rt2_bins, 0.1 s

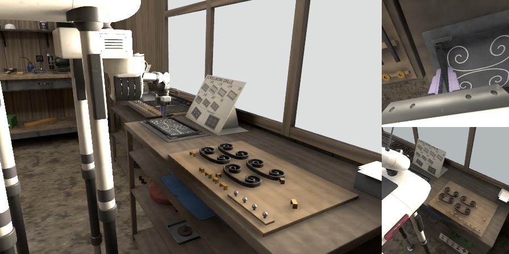R 618 545 37, 1 0 -100, 1 -100 0, 14. Base. Camera -26 -930 434, 47 84 -28, 87 -49 1

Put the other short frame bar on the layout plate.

0 130 127 127 129 124 128 255 128 128 128
